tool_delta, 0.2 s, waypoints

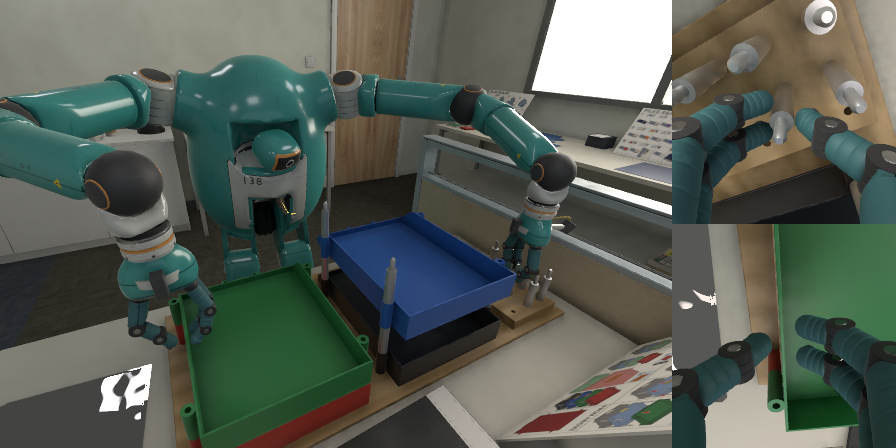R -215 366 348, 6 100 3, 88 -7 47, 15, tips 0 -17 145, 12 15 146, -12 16 147. L 410 421 598, 1 100 5, -4 5 -100, 14, tips 0 16 146, 12 -15 147, -12 -15 147. Base. Camera 516, 1 46 89, 100 -2 0

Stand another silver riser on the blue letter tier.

R500500499500500501501t500500500i500500500m500501500 L499501507501501500486t500494500i500506500m500507500 B500500500
